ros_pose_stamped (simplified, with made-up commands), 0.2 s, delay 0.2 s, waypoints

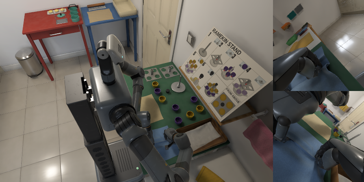R 349 -169 16, 1 1 -100, 0 100 1, 0, tips 18 47 120, 24 57 124, 6 55 123, -13 53 121. L 194 -171 16, 0 -1 -100, 0 100 -1, 0, tips 17 -47 120, 24 -55 124, 6 -53 123, -13 -52 121. Base. Camera 5 -607 1148, 18 62 -77, 95 -30 -1
right_pose: {position: {x: 0.3487, y: -0.1686, z: 0.0160}, orientation: {x: -0.002, y: 1.000, z: 0.004, w: 0.006}}
right_gripper: {position: 0.0000}
right_thumb: {thumb_x: 0.0175, thumb_y: 0.0470, thumb_z: 0.1196}
right_index: {index_x: 0.0244, index_y: 0.0567, index_z: 0.1240}
right_middle: {middle_x: 0.0056, middle_y: 0.0552, middle_z: 0.1233}
right_ring: {ring_x: -0.0131, ring_y: 0.0533, ring_z: 0.1211}
left_pose: {position: {x: 0.1937, y: -0.1712, z: 0.0156}, orientation: {x: -0.002, y: -1.000, z: 0.005, w: 0.001}}
left_gripper: {position: 0.0000}
left_thumb: {thumb_x: 0.0167, thumb_y: -0.0475, thumb_z: 0.1196}
left_index: {index_x: 0.0243, index_y: -0.0555, index_z: 0.1238}
left_middle: {middle_x: 0.0056, middle_y: -0.0533, middle_z: 0.1230}
left_ring: {ring_x: -0.0130, ring_y: -0.0517, ring_z: 0.1210}
base: {forward: 0.0000, left: 0.0000, turn_left: 0.000}

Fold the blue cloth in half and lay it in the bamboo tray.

right_pose: {position: {x: 0.3488, y: -0.1696, z: 0.0282}, orientation: {x: -0.002, y: 1.000, z: 0.000, w: 0.006}}
right_thumb: {thumb_x: 0.0206, thumb_y: 0.0651, thumb_z: 0.1105}
right_index: {index_x: 0.0235, index_y: 0.0415, index_z: 0.1176}
right_middle: {middle_x: 0.0056, middle_y: 0.0486, middle_z: 0.1202}
right_ring: {ring_x: -0.0132, ring_y: 0.0515, ring_z: 0.1211}
left_pose: {position: {x: 0.1939, y: -0.1699, z: 0.0257}, orientation: {x: -0.002, y: -1.000, z: 0.004, w: 0.003}}
left_thumb: {thumb_x: 0.0166, thumb_y: -0.0461, thumb_z: 0.1242}
left_index: {index_x: 0.0232, index_y: -0.0494, index_z: 0.1249}
left_middle: {middle_x: 0.0056, middle_y: -0.0481, middle_z: 0.1248}
left_ring: {ring_x: -0.0130, ring_y: -0.0471, ring_z: 0.1210}
base: {forward: 0.0003, left: 0.0000, turn_left: 0.001}
